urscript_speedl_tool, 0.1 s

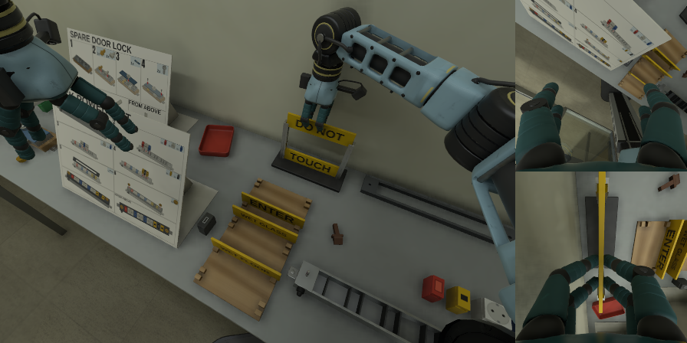R 147 416 483, 0 100 0, -45 0 -89, 0, tips 19 -8 130, 19 8 130, -19 8 131, -19 -9 131. L -256 246 252, 0 100 0, 99 0 12, 112, tips 19 66 131, 19 -66 131, -19 -66 131, -19 66 131. Base. Head -7 52. Camera 598, 0 79 61, 100 0 0

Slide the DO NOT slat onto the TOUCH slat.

speedl(in_tool([-0.003, 0.002, 0.099, 0.00, 0.00, 0.00]), a=5) # right
rq_move(255) # right
set_thumb([0.000, 0.000, 0.000]) # right
set_index([0.000, 0.000, 0.000]) # right
set_middle([0.000, 0.000, 0.000]) # right
set_ring([0.000, 0.000, 0.000]) # right
speedl(in_tool([0.000, 0.000, 0.000, 0.00, 0.00, 0.00]), a=5) # left
rq_move(0) # left
set_thumb([0.000, 0.000, 0.000]) # left
set_index([0.000, 0.000, 0.000]) # left
set_middle([0.000, 0.000, 0.000]) # left
set_ring([0.000, 0.000, 0.000]) # left
set_base([0.000, 0.000, 0.00])
set_head([0.00, 0.00])
